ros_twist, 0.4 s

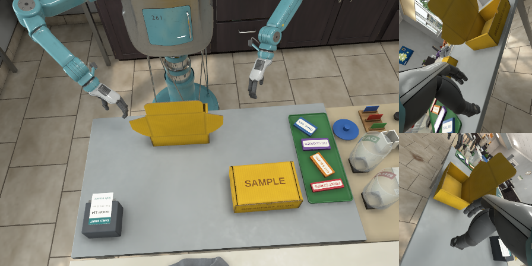R 492 -228 924, 8 -4 -100, 44 90 0, 69, tips 15 5 125, 21 89 125, 4 89 125. L 404 356 887, 12 11 -99, -85 53 -4, 69, tips 15 -5 124, 21 -89 126, 4 -89 125. Base. Camera 1277 122 1950, -54 -2 -84, 5 100 -5

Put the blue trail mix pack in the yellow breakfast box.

right_twist: {linear: {x: 0.000, y: 0.000, z: 0.000}, angular: {x: 0.00, y: 0.00, z: 0.00}}
right_gripper: {position: 0.070}
right_thumb: {thumb_x: 0.000, thumb_y: 0.000, thumb_z: 0.000}
right_index: {index_x: 0.000, index_y: 0.000, index_z: 0.000}
right_middle: {middle_x: 0.000, middle_y: 0.000, middle_z: 0.000}
left_twist: {linear: {x: -0.027, y: 0.060, z: 0.016}, angular: {x: 0.19, y: -0.06, z: 0.05}}
left_gripper: {position: 0.069}
left_thumb: {thumb_x: 0.000, thumb_y: 0.000, thumb_z: 0.000}
left_index: {index_x: 0.000, index_y: 0.000, index_z: 0.000}
left_middle: {middle_x: 0.000, middle_y: 0.000, middle_z: 0.000}
cmd_vel: {linear: {x: 0.000, y: 0.000}, angular: {z: 0.000}}
